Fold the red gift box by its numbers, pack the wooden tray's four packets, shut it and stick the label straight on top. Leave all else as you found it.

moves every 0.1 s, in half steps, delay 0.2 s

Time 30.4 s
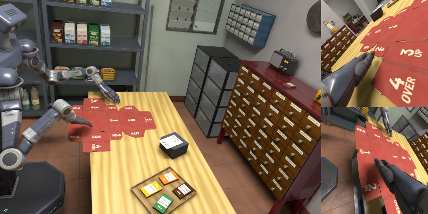C531 R412723518495599490538511592029t555604574i526643597m505653602r483645597l460622585e370708444 L436733629510599493409512540030t556396574i527357597m504347602r482355597l460377585e335709648

R469522520502476500500 L542514529497522484500
R481530512500486500500e484506501 L544514527497522484500
R492532505 L544514527497522484500
R498532500 L544516527497522486500
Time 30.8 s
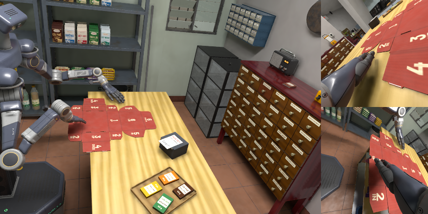C531 R405726523498600491518509598029t555604574i526643597m505653602r483645597l460623585e368710445 L446737635519597487419523554030t556396574i527357597m504347602r482355597l460377585e341707649

R498530498 L546514521499522486500
R498520498500500500500 L544508495499514490500
L540502467
Rr500499502 L539498455500500498500e529492488
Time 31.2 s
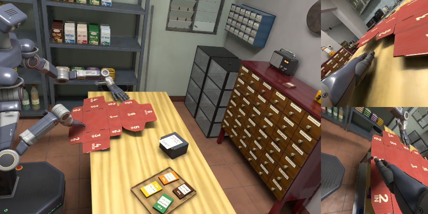C531 R404733524498600492518509598030t555604574i526643597m504654601r482645597l460622585e363711445 L457740640527595481432532566030t556396574i527357597m504347602r482355597l460377585e353702648

Rm500498502 L539498455e529490488
L539500455500498498500e533492481
R500498500500500500500r500500501 L535500457e531492480
R500482504504502500500m500498502 L520498474500500498500
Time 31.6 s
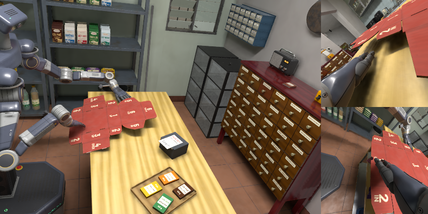C531 R404733524499600492518508598030t555604574i526643597m504654601r482645598l460623585e362712445 L466740630527594480433533566030t556396574i527357597m504347602r482355597l460377585e361700645

R503466512510506499500m500498502r500501499 L505498492
R512468529516510497500
R526480546520514496500m500501500r500501498
R535496559522518498500m500501499r500500499
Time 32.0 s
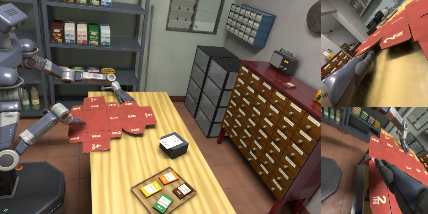C531 R405728526499600498520502598029t555604574i526643597m504652603r483645598l460622585e363712446 L470740626528594480433534566030t556396574i527357597m504347602r482355597l460377585e365699642

R541508567520520498500r500499500 Li499500500
R539520565518520499500
R533526558516516499500
R519534537512510499500
